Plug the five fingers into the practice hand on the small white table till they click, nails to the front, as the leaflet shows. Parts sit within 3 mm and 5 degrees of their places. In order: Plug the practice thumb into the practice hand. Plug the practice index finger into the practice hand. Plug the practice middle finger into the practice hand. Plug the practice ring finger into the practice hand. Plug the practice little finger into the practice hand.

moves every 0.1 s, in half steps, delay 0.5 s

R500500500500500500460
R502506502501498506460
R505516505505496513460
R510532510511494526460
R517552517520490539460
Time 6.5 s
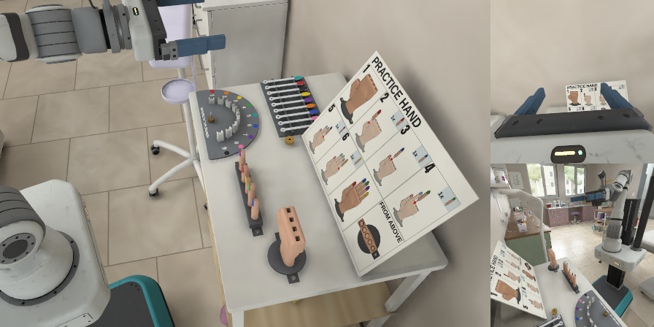C552 R488586388594507532532509406110e370559306

R520564521527490548460
R521572523530492553460
R518568521532494549463
R517562517530498539500
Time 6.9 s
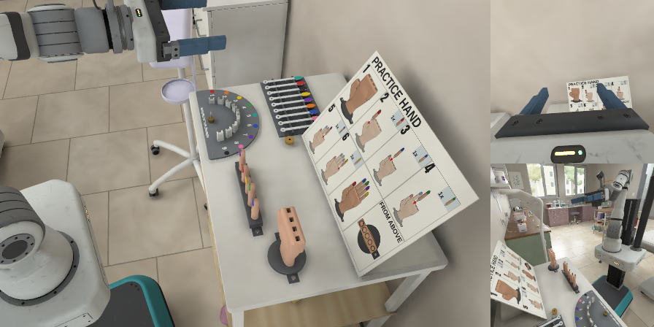C552 R489589389593512534533513406092e370559306

R515556515527502534500
R517564517529508535500
R520580519534516540500
R524594518532524543500
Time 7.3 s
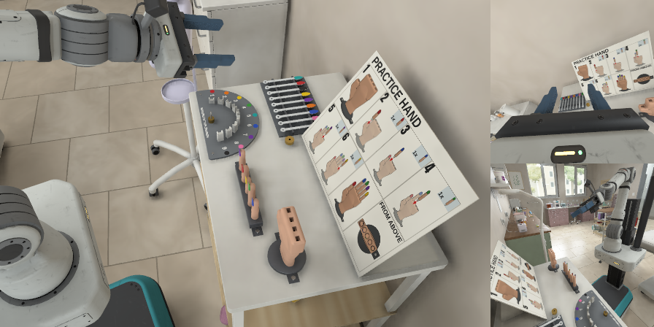C552 R493601393583533544530539413060e372556314

R523600514527532544500
R521598512516538544500
R518590509506540544500
R513584506500540541500
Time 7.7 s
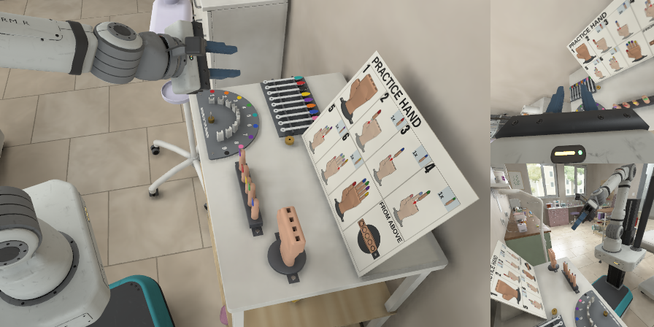C552 R497616398572546552510567427032e380554322

R511582502494540544500
R506578501489538549500
R502574502487536549500
R500568500485536552500
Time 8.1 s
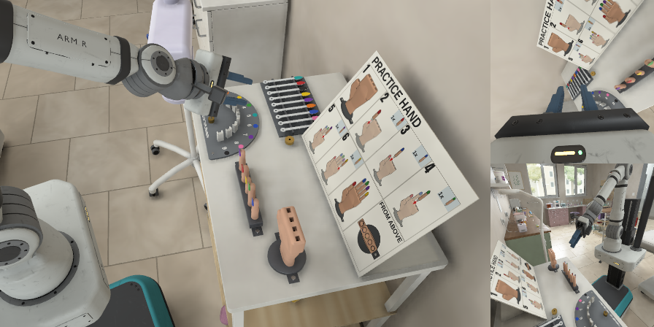C552 R502637401566560544470576442032e395552331

R498562498486534554500
R496554501487530551500
R494544501488526547500
R494534499491520540500
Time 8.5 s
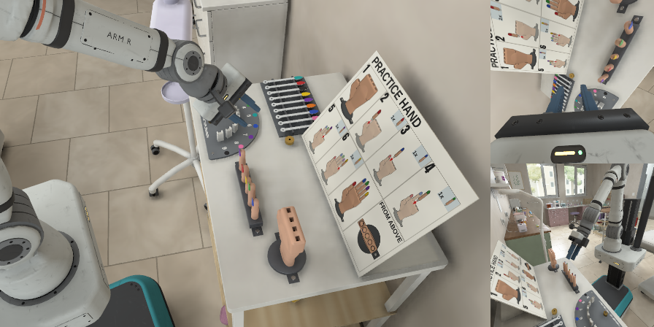C552 R504653401554580525435559452032e410554342

R496524499495512529500
R498512498497506517500
R498504500499504506500
hold
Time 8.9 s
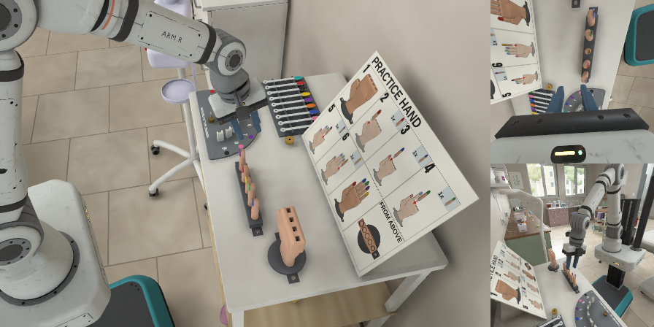C552 R504667401519598504407519469032e426559353

R500500500500500500500
hold
R499502496
R497508484
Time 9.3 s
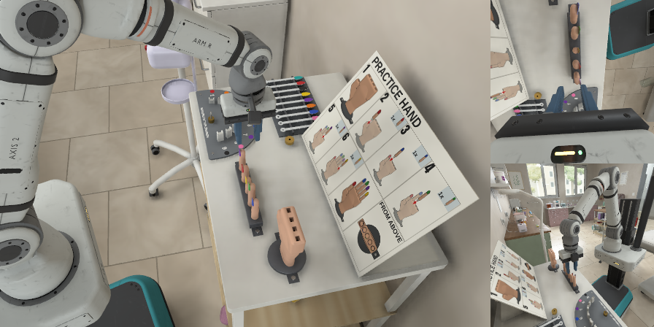C552 R503672401500600500403500477032e436565358

R497520472
R495538460
R494554458500502500500
R495562474
R499560492
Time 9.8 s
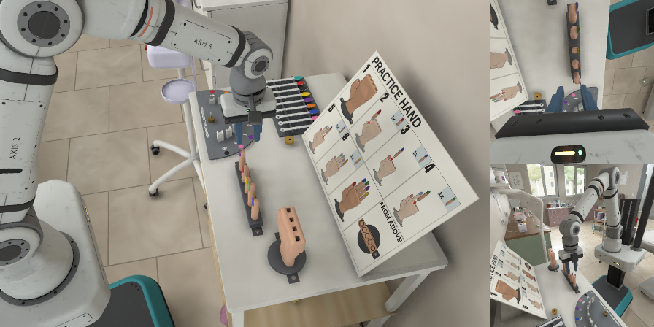C552 R503672401500600500403500477032e436565358

R500550500
R500538500
R500524500
R498514500
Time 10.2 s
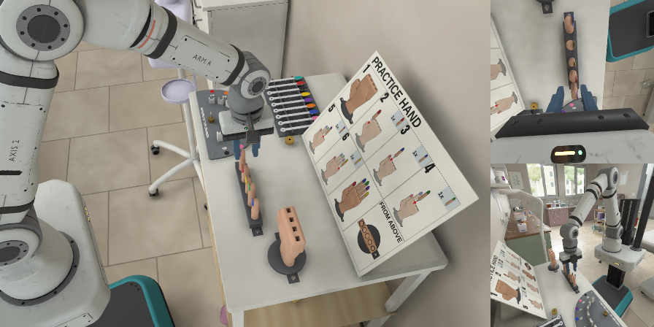C552 R502678395500600500403500478032e438565357

hold
R500500500
R500500500500500500468
R500500500
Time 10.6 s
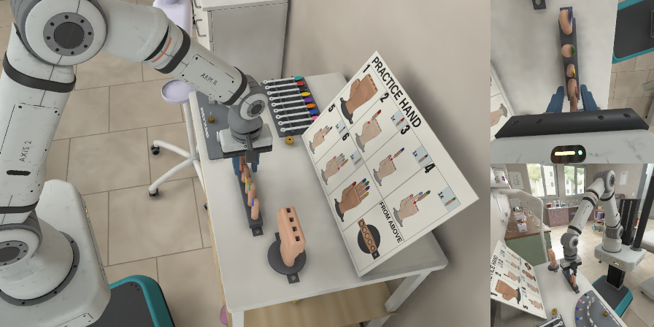C552 R502691393500600500402500478032e443569359

hold
hold
hold
hold
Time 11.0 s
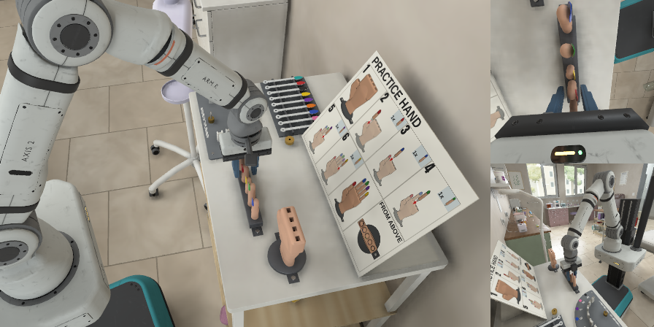C552 R502693393500600500402500478032e444569360

hold
hold
R500488500
R500476500
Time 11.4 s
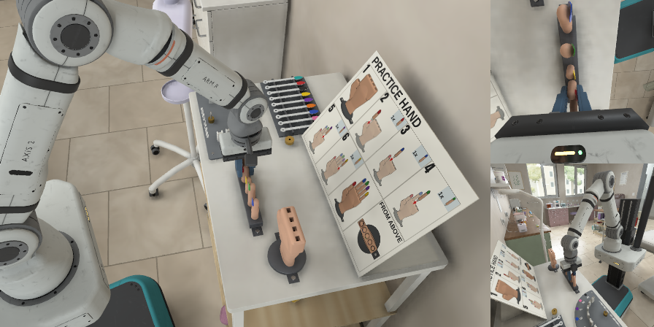C552 R502693393500600500402500478017e444569360

R500454500
R500434500
R502414498
R505404493
R517410472
R532422451500502498500
